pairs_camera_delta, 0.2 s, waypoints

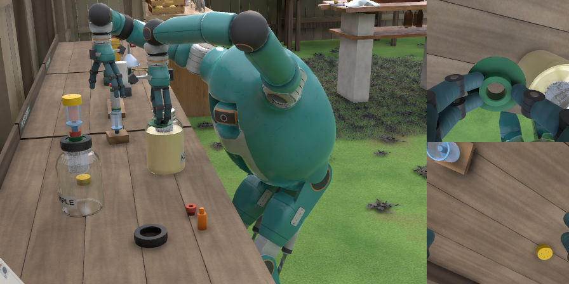R -348 -173 1817, 1 94 33, 72 22 -66, 126, tips 0 -75 145, 12 74 146, -12 74 146. L -151 -71 1577, 1 95 32, -36 -30 88, 26, tips 0 21 145, 12 -22 147, -12 -22 147. Base. Camera 657, -2 -94 -33

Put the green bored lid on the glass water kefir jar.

R: position x=+0 y=+0 z=+0 thumb thumb_x=+0 thumb_y=-1 thumb_z=+0 index index_x=+0 index_y=+0 index_z=+0 middle middle_x=+0 middle_y=+0 middle_z=+0 | L: position x=-2 y=-35 z=+38 rotation rx=+0.6 ry=+2.2 rz=+0.6 grip=-15 thumb thumb_x=+0 thumb_y=-8 thumb_z=-3 index index_x=+0 index_y=+6 index_z=-2 middle middle_x=+0 middle_y=+6 middle_z=-2 | base forward=+0 left=+0 turn_left=+0.0
